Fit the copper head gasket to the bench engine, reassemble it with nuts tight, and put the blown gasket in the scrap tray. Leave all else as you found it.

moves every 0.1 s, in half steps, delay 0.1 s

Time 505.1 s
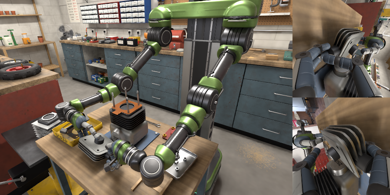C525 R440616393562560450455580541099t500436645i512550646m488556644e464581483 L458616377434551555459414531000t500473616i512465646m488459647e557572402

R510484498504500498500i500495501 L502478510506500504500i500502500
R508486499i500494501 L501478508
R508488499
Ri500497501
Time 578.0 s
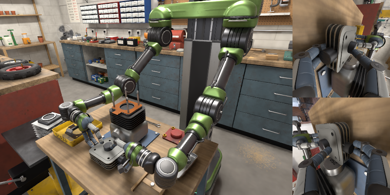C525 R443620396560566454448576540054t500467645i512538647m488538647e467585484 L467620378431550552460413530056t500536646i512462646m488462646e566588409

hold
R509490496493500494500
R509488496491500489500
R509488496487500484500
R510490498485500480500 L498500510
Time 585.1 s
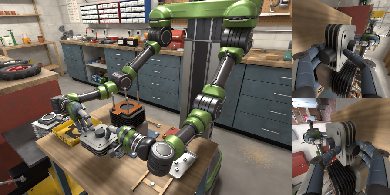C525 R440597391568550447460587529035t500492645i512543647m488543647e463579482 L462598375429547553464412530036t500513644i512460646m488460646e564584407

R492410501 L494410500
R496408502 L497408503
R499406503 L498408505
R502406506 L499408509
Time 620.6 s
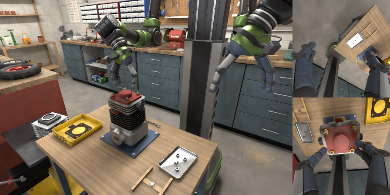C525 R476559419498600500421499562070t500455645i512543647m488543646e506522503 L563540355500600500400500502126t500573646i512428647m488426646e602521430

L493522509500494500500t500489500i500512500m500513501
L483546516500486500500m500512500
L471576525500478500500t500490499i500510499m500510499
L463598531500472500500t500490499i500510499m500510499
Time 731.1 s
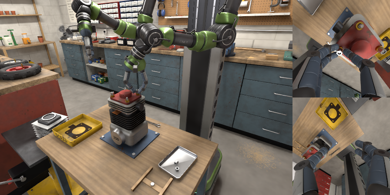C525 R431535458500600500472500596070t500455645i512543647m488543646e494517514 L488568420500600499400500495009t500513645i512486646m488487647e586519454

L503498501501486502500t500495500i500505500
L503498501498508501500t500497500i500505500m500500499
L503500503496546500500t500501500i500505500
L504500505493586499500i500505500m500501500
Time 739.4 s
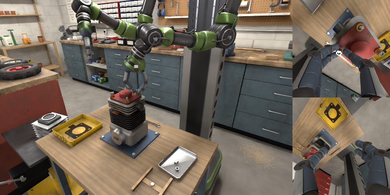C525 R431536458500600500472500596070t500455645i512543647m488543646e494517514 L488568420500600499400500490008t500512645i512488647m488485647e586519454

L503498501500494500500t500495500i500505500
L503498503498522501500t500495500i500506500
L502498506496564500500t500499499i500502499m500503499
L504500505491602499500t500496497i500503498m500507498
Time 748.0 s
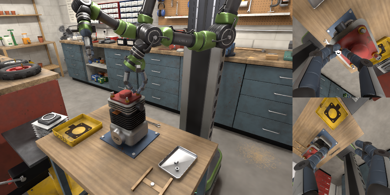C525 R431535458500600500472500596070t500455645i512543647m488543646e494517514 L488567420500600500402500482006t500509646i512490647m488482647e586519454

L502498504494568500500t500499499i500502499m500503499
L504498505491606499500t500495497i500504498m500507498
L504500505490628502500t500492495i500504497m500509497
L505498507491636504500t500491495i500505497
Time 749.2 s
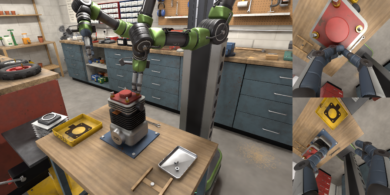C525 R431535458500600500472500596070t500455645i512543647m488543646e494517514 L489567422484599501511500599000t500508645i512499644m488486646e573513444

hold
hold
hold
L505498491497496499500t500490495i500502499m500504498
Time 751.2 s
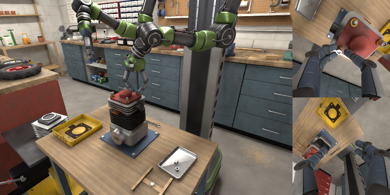C525 R431535458500600500472500596070t500455645i512543647m488543646e494516514 L488567421499600497401500517015t500515644i512483647m488483647e585518453

L502502499500500500500t500506502
L504502498502478499500t500498501i500505500m500505500
L503504497504442500500
L503504497506428500500t500497501i500505500m500506500
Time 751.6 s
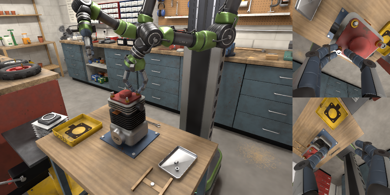C525 R431535458500600500472500596070t500455645i512543647m488543646e494517514 L488567420499600497401500511012t500514645i512485647m488484647e585518453

L502502499504444500500t500496501i500505500m500500499
Lt500496500i500505500m500499499
L503498501500494500500t500495500i500505500
L503498501497526499500t500495500i500506500
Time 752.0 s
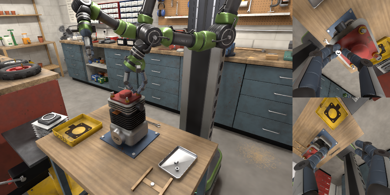C525 R431535458500600500472500596070t500455645i512543647m488543646e494517514 L488568420500600500402500482005t500509646i512490647m488484647e586519454

L503498503494568500500t500498499i500502499m500502499
L504498505491606499500t500494497i500504498m500507498
L504500505490628502500t500490494i500506496m500510496
L506498504491636504500t500488494i500507497m500510497
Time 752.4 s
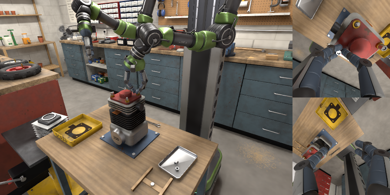C525 R431535458500600500472500596070t500455645i512543647m488543646e494517514 L488568420500600496402501519001t500508646i512495646m488485646e585519453

L508498503492638508500t500488494i500505498
L510498502493640509500
L510498498496640510500
L511498495498638510500i500502499
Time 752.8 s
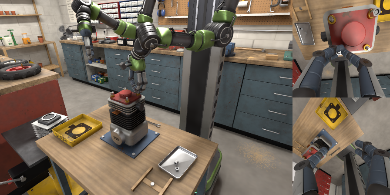C525 R431535458500600500472500596070t500455645i512543647m488543646e494517514 L488568422493600494443501582000t500508645i512499644m488486646e581517449

L510498492500638511500
L509498490501614508500
L505498491500574506500
Li500500499m500505498
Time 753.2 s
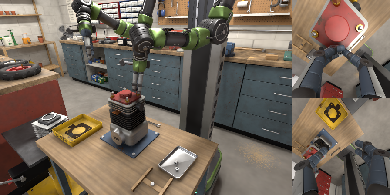C525 R431535458500600500472500596070t500455645i512543647m488543646e494517514 L489568422485599502511500599000t500509646i512500643m488488646e573513444

hold
hold
L503498492499500498500
hold
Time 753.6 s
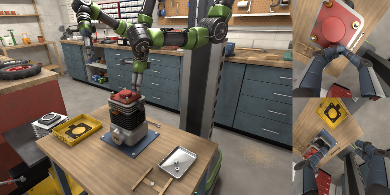C525 R431535458500600500472500596070t500455645i512543647m488543646e494517514 L489568422484599503520500598000t500509645i512500643m488488646e571512443

hold
L501498493498496501500t500490496i500500501m500504499
L501498493498492501500t500496498i500500501m500501499
L501498493497482499500t500501500i500499500m500499500
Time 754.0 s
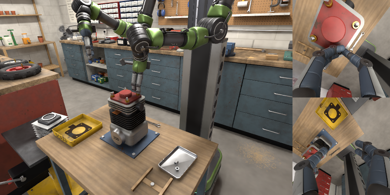C525 R431535458500600500472500596070t500455645i512543647m488543646e494517514 L489568422484599503520500598000t500509646i512500643m488488646e571511443

L501500493498466496500t500502500i500497500m500497500
L500500496500436494500t500502499i500495500m500496500
L500500500501404491500t500502499i500494501m500495500
L499500503502382490500t500505499i500487503m500495501
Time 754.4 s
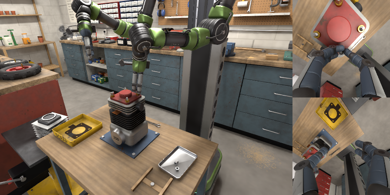C525 R431536458500600500472500596070t500455645i512543647m488543646e494517514 L489568421486599499498500600006t500515646i512498642m488485646e573512444

L499498503503372492500t500505499i500488503m500498501
L498498501506370493500i500490503m500500501
L497496499507370495500t500501500i500494502
L497498499509370496500
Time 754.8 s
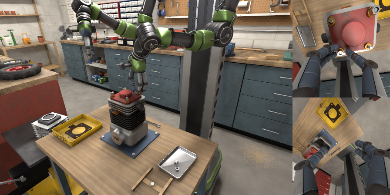C525 R431535458500600500472500596070t500455645i512543647m488543646e494517514 L488568421495600494433501575019t500520645i512485646m488482647e580516448

L497498499508376499500
L497498499506410500500i500499500
L497496497i500499500
hold
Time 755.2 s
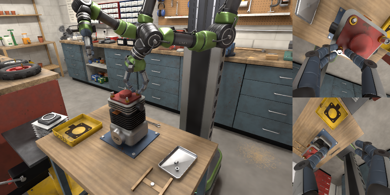C525 R431535458500600500472500596070t500455645i512543647m488543646e494517514 L488568421500600497402501521016t500516644i512483646m488482647e585518453

hold
L498496494499498503500t500505502
Lt500506502
Lt500507502
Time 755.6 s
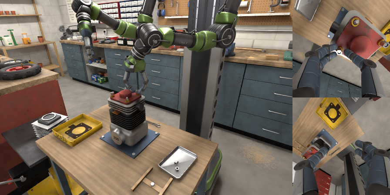C525 R431535458500600500472500596070t500455645i512543647m488543646e494517514 L488568421500600497401500517015t500515644i512483646m488482647e585518453

hold
Lt500508502
Lt500509502
hold
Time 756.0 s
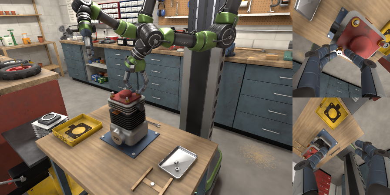C525 R431535458500600500472500596070t500455645i512543647m488543646e494517514 L488568421499600497401500516015t500515645i512483646m488482647e585519453

Lt500510502
Lt500510502
Lt500511502
L497496497500494500500t500502502i500504500m500505500
L498496496502462499500t500498501i500505500
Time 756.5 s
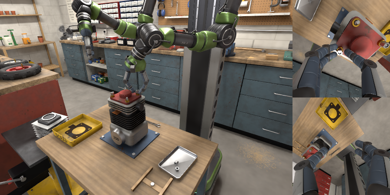C525 R431535458500600500472500596070t500455645i512543647m488543646e494517514 L488568421499600497401500516016t500516645i512483646m488482647e585519453

L500494494504430500500t500497501m500506500
L500496496504434500500t500496500i500505500m500501499
L502498499503458501500t500496500i500505500m500502499
L503498501501486502500t500495500i500505500
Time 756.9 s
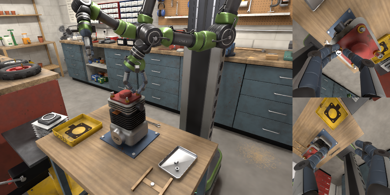C525 R431536458500600500472500596070t500455645i512543647m488543646e494517514 L488568420500600499401500486008t500511645i512489647m488483648e586519454

L503498501498508501500t500496500i500505500m500503499
L503498503496546500500t500496500i500505500
L502498504493588499500t500498499i500502499m500506498
L502498506491618499500t500493496i500504497m500510496
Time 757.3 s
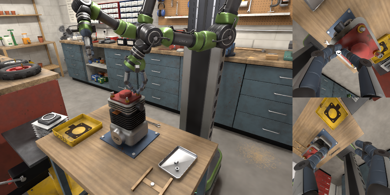C525 R431535458500600500472500596070t500455645i512543647m488543646e494517514 L488568420500600498400500495002t500508646i512493647m488483648e586519454

L504500505491632504500t500489494i500507496m500512496
L507498506492636506500t500488494
L508498503492638508500i500505498
L510498502493640509500
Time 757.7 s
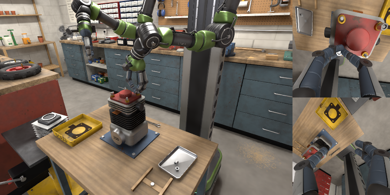C525 R431536458500600500472500596070t500455645i512543647m488543646e494517514 L488568421496600494422501562000t500507645i512498644m488485647e583518451

L511498500496638510500
L511498495498638510500
L512498493499630509500
L510498492500596506500
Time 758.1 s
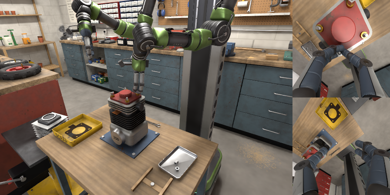C525 R431535458500600500472500596070t500455645i512543647m488543646e494517514 L488568422486599497488501599000t500508645i512499644m488486647e576514446

hold
hold
hold
Lm500508497
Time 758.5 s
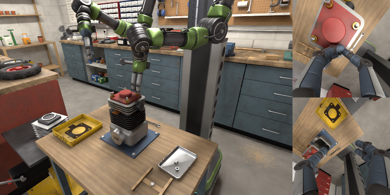C525 R431536458500600500472500596070t500455645i512543647m488543646e494517514 L489568422484599503520500598000t500509645i512499644m488487646e571512443

hold
Lt500493497i500501499m500504499
L506498493499496498500t500501500i500500501m500501500
L506500493499488498500t500501500i500498500m500498500
L504500494498476496500t500502500i500497500m500497500
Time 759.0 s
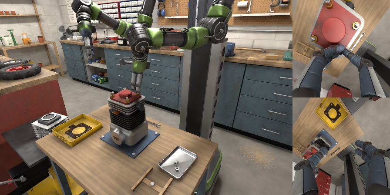C525 R431535458500600500472500596070t500455645i512543647m488543646e494517514 L489567422484599503520500598001t500511646i512499644m488487647e571511443

L503500497498450494500t500502499i500495500m500495500
L500500500499418492500t500506499i500488501m500493500
L499500503501390491500t500505499i500487502m500497500
L497498503503376492500t500505499i500490502m500501500
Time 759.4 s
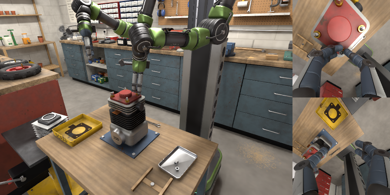C525 R431536458500600500472500596070t500455645i512543647m488543646e494517514 L489568421486599499498500600011t500516646i512494644m488482647e574513444

L499498503504372494500t500501500i500494502m500502500
L498498501506370493500
L499498498507370495500
L498498496509370496500
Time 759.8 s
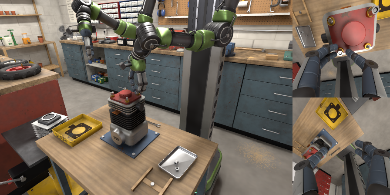C525 R431535458500600500472500596070t500455645i512543647m488543646e494517514 L488568421494600494433501575019t500519645i512484646m488482647e581517449

L498498496508392499500
L497496497505430502500
L497496497
Lt500504501
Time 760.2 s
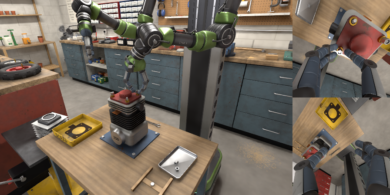C525 R431535458500600500472500596070t500455645i512543647m488543646e494517514 L488568421500600497402501521016t500516644i512483646m488482647e585518453

hold
Lt500506502
Lt500507502
Lt500508502
Lt500508502
Lt500509503
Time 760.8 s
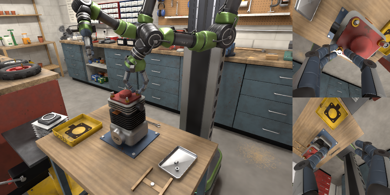C525 R431535458500600500472500596070t500455645i512543647m488543646e494517514 L488568421500600497401500517015t500515644i512483646m488482647e585519453

Lt500509503
Lt500510503
Lt500510502
Lt500511502
hold
Lt500511502
Lt500512502
Lt500509502i500501500m500501500
L497496497501476502500t500499501i500505500m500505500
L498496494504438500500t500497501
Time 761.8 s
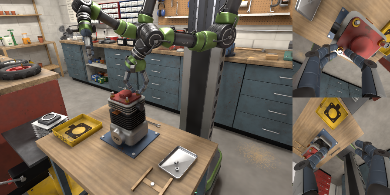C525 R431535458500600500472500596070t500455645i512543647m488543646e494517514 L488568421500600497401500516016t500517645i512484646m488483647e585519453

L498496494504428500500t500497501i500505500m500505500
L501498497504446500500t500496501i500505500m500500499
L503498501501476502500t500496500i500505500m500500499
L504498500500496500500t500495500i500505500
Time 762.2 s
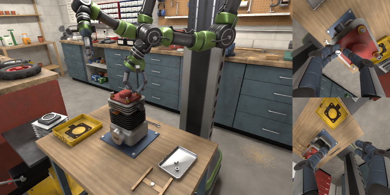C525 R431536458500600500472500596070t500455645i512543647m488543646e494517514 L488568420500600500401500484007t500511646i512490647m488485647e586519454

L503498503497530499500t500495500i500505500
L502498504493572499500t500498499i500501499m500502499
L502500506491610499500t500495497i500503498m500505498
L504500505490630502500t500492495i500504497m500507497
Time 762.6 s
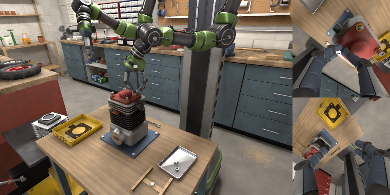C525 R431535458500600500472500596070t500455645i512543647m488543646e494517514 L488568420500600497400501504002t500508646i512494646m488485646e585519454

L507498506492636506500i500504498m500507498
L508498503492638508500t500490495i500504498m500508498
L510498502493638509500t500489495
L510498498495638509500t500488494i500504498m500508497
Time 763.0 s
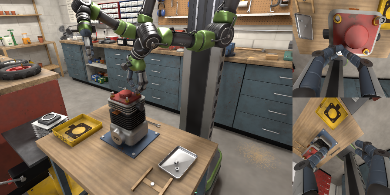C525 R431536458500600500472500596070t500455645i512543647m488543646e494517514 L488568421495600493430501571000t500508645i512498644m488486646e582517450

L511498495498638510500
L510498492499638509500i500502499
L510498492501612508500
L508496492502570504500
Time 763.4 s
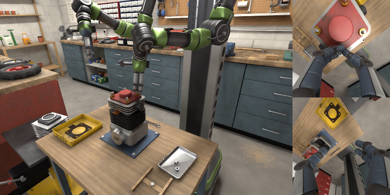C525 R431535458500600500472500596070t500455645i512543647m488543646e494517514 L489568422486599499499501600000t500510645i512500643m488487645e575514445

Lm500505499
L503498492500510500500
L503498492
hold
